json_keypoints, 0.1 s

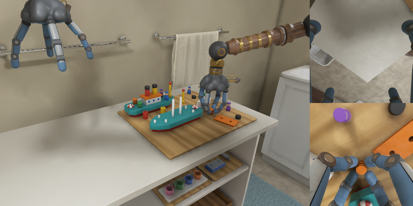R 547 -228 40, 0 0 -100, -31 95 0, 28, tips 0 -24 178, 23 0 179, 0 24 179, -24 0 179. L 639 414 348, 0 0 -100, 0 -100 0, 195, tips 0 110 179, 110 0 179, 0 -110 179, -110 0 179. Camera -105 504 501, 77 -48 -42, -53 -85 0
{"right": {"points": [547.8, -227.9, 159.5, 554.8, -250.8, 39.5, 540.0, -205.2, 39.5], "thumb": [0.0, -23.6, 178.4], "index": [22.6, 0.4, 179.1], "middle": [-0.2, 23.9, 178.7], "ring": [-23.6, -0.1, 178.7]}, "left": {"points": [639.4, 413.7, 467.7, 639.1, 305.9, 347.8, 639.1, 521.3, 347.6], "thumb": [0.0, 109.8, 178.8], "index": [109.9, 0.0, 178.8], "middle": [0.0, -109.8, 178.8], "ring": [-109.8, 0.0, 178.8]}}

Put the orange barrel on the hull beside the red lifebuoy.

{"right": {"points": [547.7, -228.0, 159.6, 553.4, -246.9, 39.6, 541.1, -209.2, 39.7], "thumb": [0.0, -19.6, 178.4], "index": [17.1, 0.4, 179.1], "middle": [-0.2, 18.9, 178.7], "ring": [-18.5, -0.1, 178.7]}, "left": {"points": [639.2, 413.6, 467.8, 639.1, 305.7, 347.9, 638.8, 521.1, 347.6]}}
